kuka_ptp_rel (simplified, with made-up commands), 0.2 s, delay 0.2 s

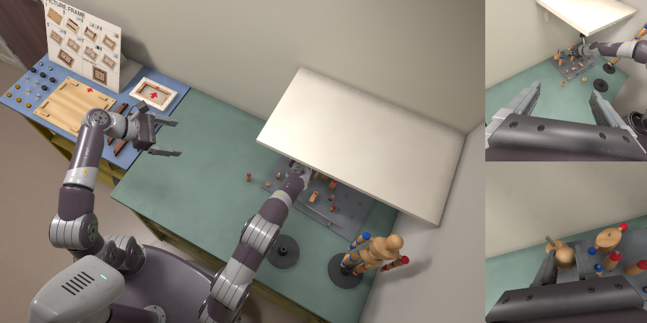R joints 3 26 24 73 -119 -6 -57, 699 -204 130, 80 4 -59, -3 -99 -11, 35. L joints 25 -16 15 88 -127 -80 -78, 411 156 397, 51 -63 -58, -77 -64 1, 94. Torso joints 566. Base. Camera 54 -264 1284, 39 21 -90, 48 -88 0

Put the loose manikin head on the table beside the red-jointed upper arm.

R: PTP_REL {A1 -5.75, A2 2.41, A3 -8.15, A4 8.98, A5 15.66, A6 6.26, A7 -10.99}
R: GRIP(25.3)
L: PTP_REL {A1 0.05, A2 -0.05, A3 0.00, A4 0.04, A5 0.02, A6 -0.04, A7 -0.03}
